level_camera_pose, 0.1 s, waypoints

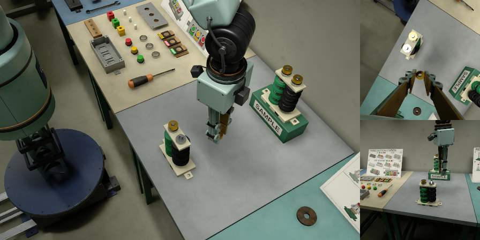R 111 775 532, 2 100 -1, 61 -1 79, 29. Camera 970, 0 81 59, 100 0 0
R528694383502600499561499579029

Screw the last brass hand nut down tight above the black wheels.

R506691384500600500530500595020
